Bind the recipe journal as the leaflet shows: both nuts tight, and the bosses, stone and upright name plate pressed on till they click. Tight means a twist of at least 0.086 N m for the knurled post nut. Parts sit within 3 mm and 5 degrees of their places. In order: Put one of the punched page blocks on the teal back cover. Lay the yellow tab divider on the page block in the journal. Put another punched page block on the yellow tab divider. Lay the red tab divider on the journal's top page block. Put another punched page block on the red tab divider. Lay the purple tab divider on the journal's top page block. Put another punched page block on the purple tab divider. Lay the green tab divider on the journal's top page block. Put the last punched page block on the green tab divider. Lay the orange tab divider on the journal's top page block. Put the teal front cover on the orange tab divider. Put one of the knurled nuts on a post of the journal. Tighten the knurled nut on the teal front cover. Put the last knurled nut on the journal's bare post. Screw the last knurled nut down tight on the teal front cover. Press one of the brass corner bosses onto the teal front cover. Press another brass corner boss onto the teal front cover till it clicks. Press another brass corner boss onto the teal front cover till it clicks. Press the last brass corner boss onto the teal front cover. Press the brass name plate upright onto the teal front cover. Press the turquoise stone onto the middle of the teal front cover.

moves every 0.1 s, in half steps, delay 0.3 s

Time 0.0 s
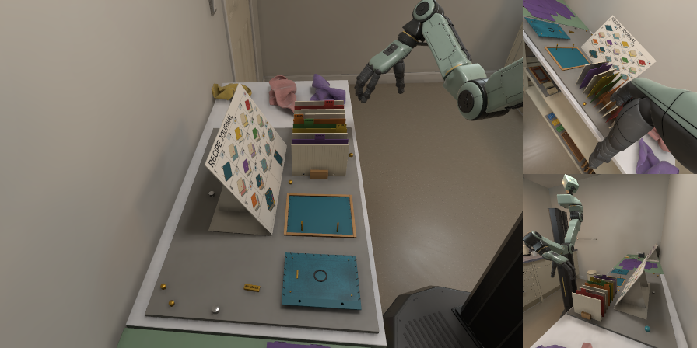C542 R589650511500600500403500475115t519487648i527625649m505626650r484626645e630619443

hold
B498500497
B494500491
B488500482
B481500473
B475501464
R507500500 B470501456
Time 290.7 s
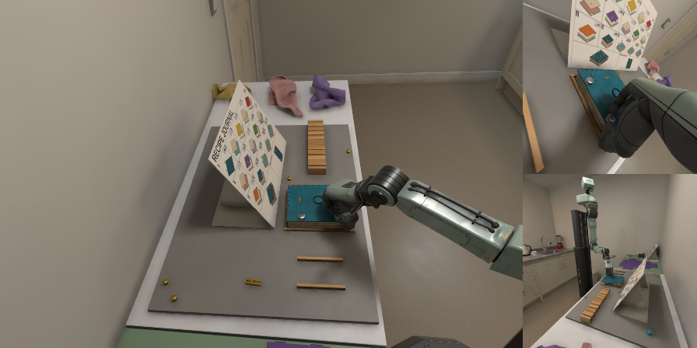C542 R538691412499600502449498586012t523533629i524577630m508552588r487549578e619630327

R501500506500454500500
R500500507499452502500t496503498i500499500
R500500507499450502500t494503498
R500500510500448500500t493503498
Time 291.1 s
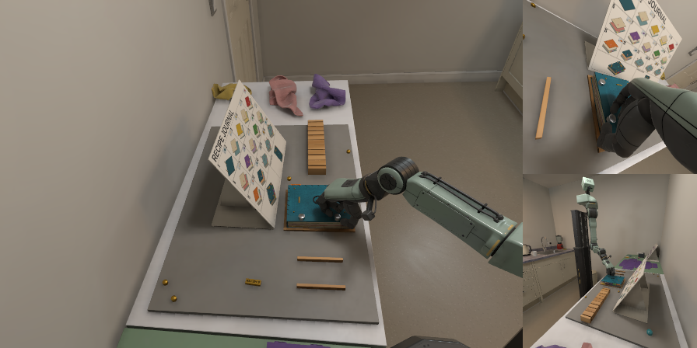C542 R538691412498600502422498563013t525533630i523579630m508552590r487549580e618630327

R500500510500442500500t492503498
R499500512500438500500t491503498i500500501
R497498513500432500500t490503498
R497498513500422500500t490502498i500501501
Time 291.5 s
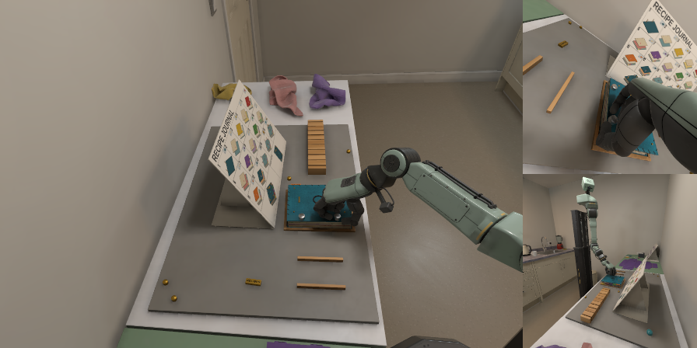C542 R538691411498600501404497529011t527534629i523578630m508552590r487549580e614630333

R496498512500416500500t491501498
R495496509500410500500t493500499
R495496506498406499500t493499500
R496498502497406498500t499498502
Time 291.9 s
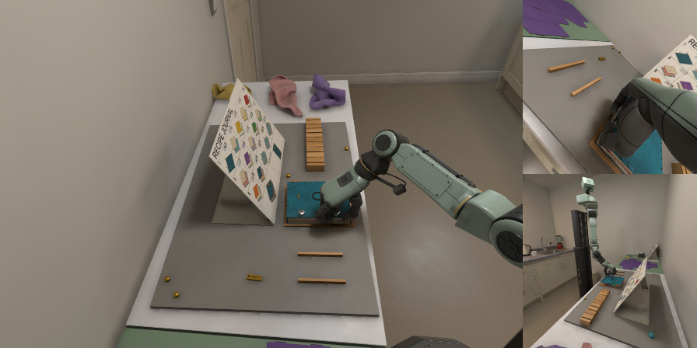C542 R538691412497600500403497475009t522537627i523578631m508552590r487549580e607628346

R494498501498420499500
R493496502498456499500t501499502
Rt499499501
hold
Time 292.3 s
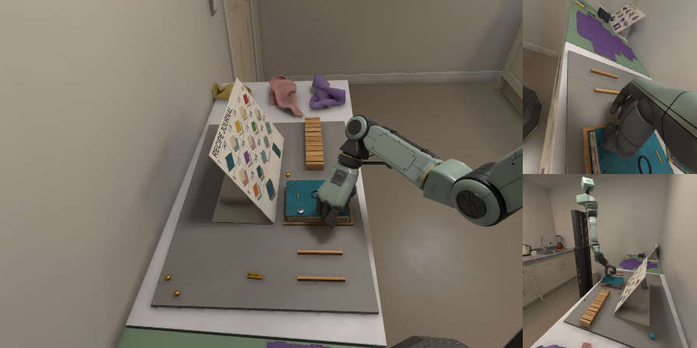C542 R538691412498600498441498420010t520536628i523578631m508552590r487549580e596622365

hold
R493484502
R494468505500498500500t496499500
R494474521
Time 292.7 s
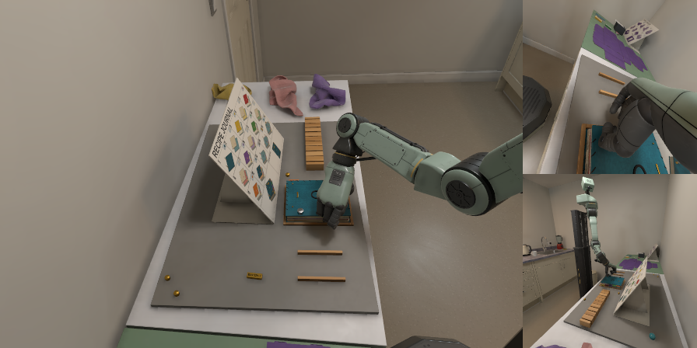C542 R538690412499600498450497413011t523535629i523578631m508552590r487549580e592619370

R494488534500496500500
R496502532
R493512525
R497522510t498500500
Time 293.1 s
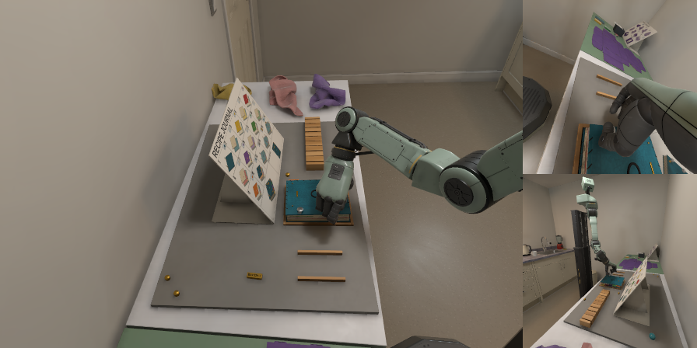C542 R537687414499600497451497413010t524536629i523578631m508552590r487549580e592619371

R499522502t502501500
hold
R501502498
Rt501500500
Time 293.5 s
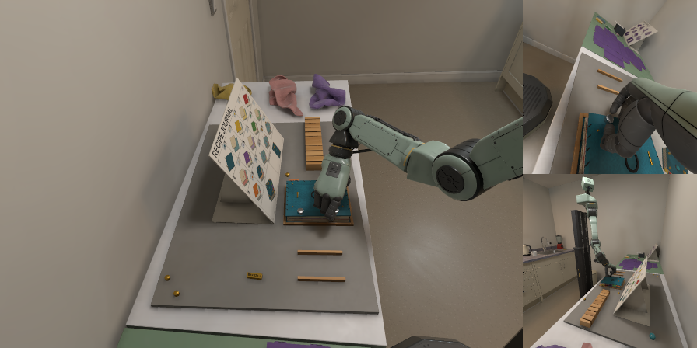C542 R537690418498600497452497412012t520534629i523578631m508552590r487549580e590616376

hold
Rt501501500i500498500
Rt500504500i500494500
Rt500504500
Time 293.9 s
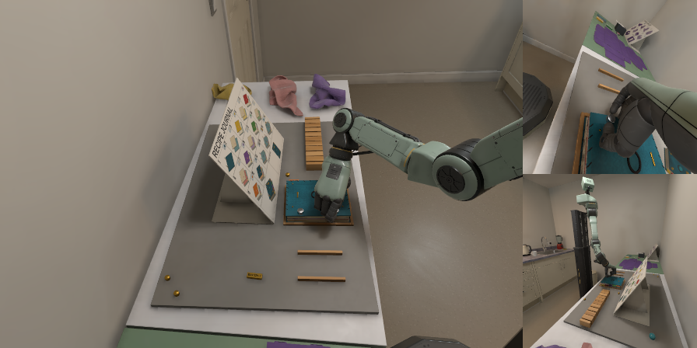C542 R537691418498600498452497412011t522535629i523578631m508552590r487549580e589616376

Ri501494500
Rt500502500i501494500
Rt500498500i500498499
Rt501502498i501496497m500500497r500500498
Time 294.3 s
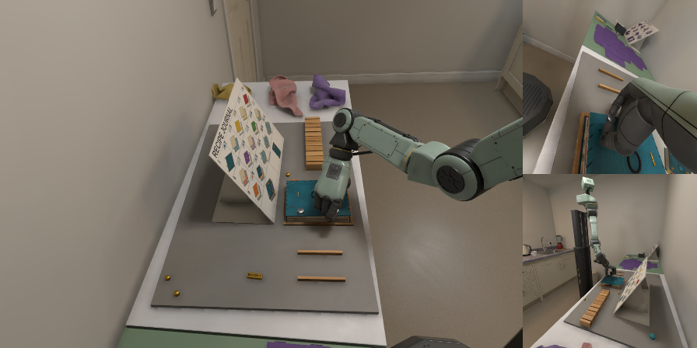C542 R537691418498600498452497412005t522538629i524573631m508552590r487549580e589616376

Rt501506496i501493495m500499496r500500496
R502500501500506500500t501507497
R500500503500538500500t501508497i502491496m500500496r500500496
R502500504500574500500m500500496r500500497
R503498502502592501500m500500496r500500497
